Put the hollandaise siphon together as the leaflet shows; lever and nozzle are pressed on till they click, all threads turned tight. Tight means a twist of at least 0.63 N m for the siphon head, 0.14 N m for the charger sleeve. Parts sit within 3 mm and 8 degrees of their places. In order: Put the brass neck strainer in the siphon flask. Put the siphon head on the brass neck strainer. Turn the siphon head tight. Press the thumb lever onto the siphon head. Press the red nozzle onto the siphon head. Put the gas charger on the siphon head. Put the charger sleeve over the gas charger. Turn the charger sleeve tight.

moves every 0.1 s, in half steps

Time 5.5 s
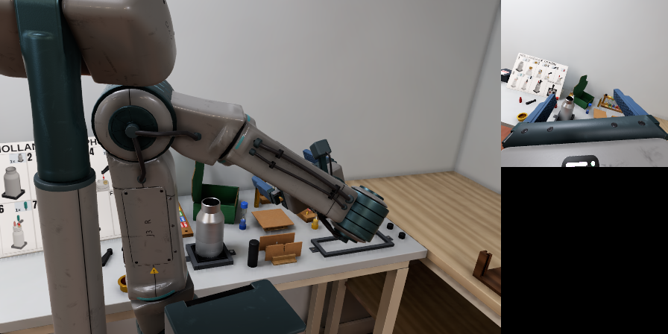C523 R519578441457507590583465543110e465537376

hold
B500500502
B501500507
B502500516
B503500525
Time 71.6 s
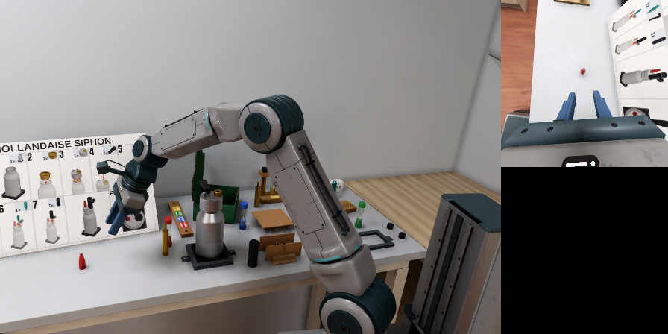C523 R417645480454589496464486592033e510556438

R427562475474548518500
R449552482478538516500
R470540490483526511500
R487524496491516505500
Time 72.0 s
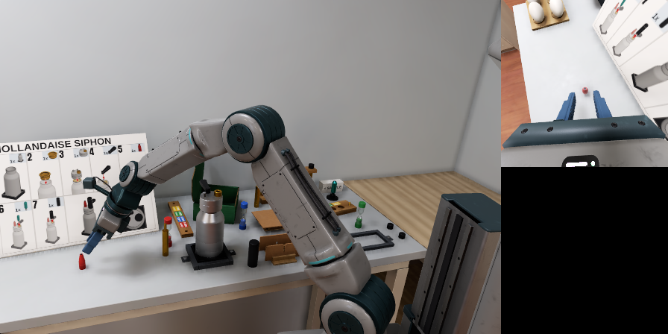C523 R406656476444583497492498600033e504561440

R496510501496506503500
hold
R500500502
hold
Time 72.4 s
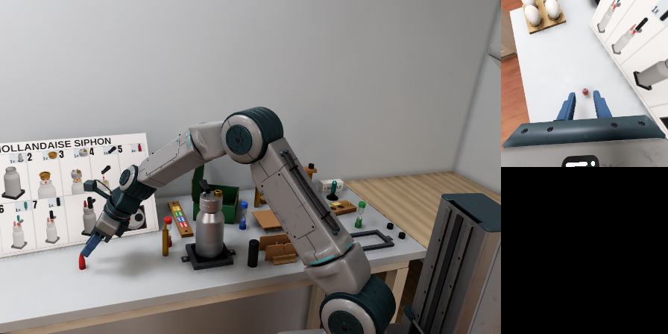C523 R405658477443582497495500600033e503562441

R500502500
R492512499
R486524500
R480534499
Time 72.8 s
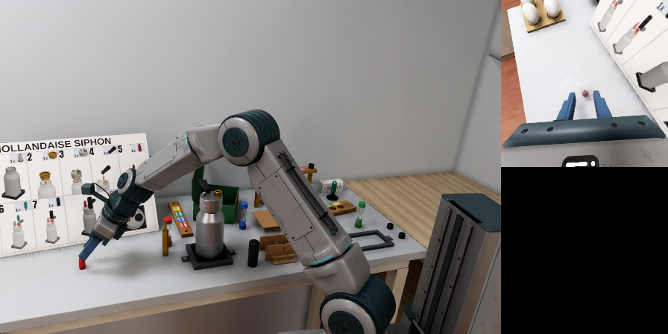C523 R403661477443582497494500600033e502564441

R480538499
R480532499
R484526500
R492514499
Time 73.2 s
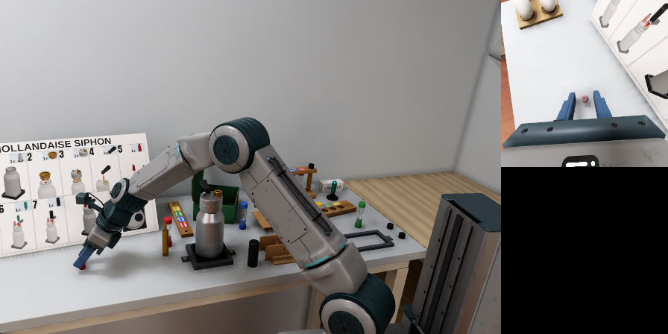C523 R400667477443582497494500600033e497568443

hold
hold
hold
hold
R500500500500500500474
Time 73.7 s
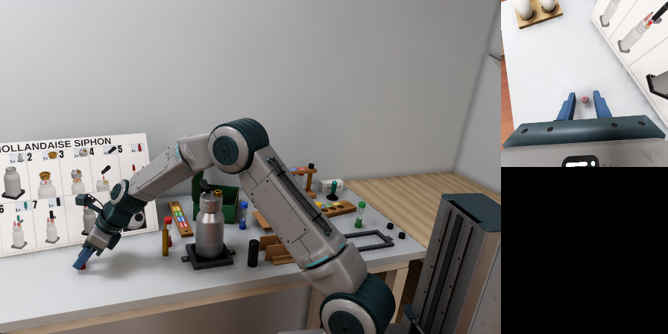C523 R400667476443582497494500600033e497569443

hold
hold
hold
R500492502
R500476502
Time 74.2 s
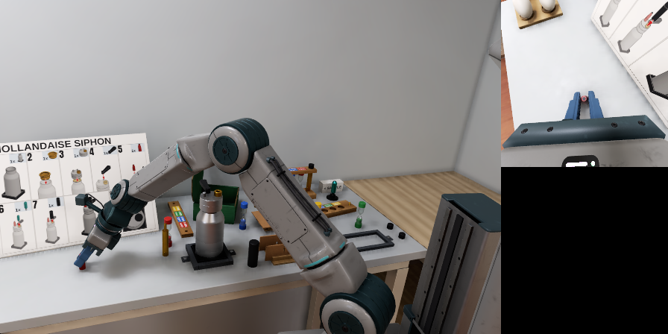C523 R400667476443582497494500600014e497569443

R502458500500498500500
R504448497500496500500e517480493
R514444502500492500500
R536444511500490500500
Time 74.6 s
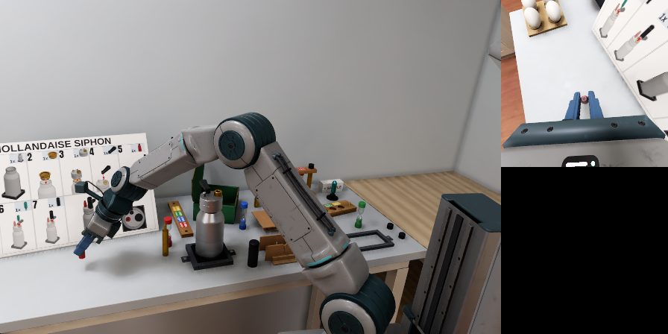C523 R401657476443582495492500600014e501565442

R559442515500488500500
R578436520500488498500
R591434522500486498500
R597436523500486498500
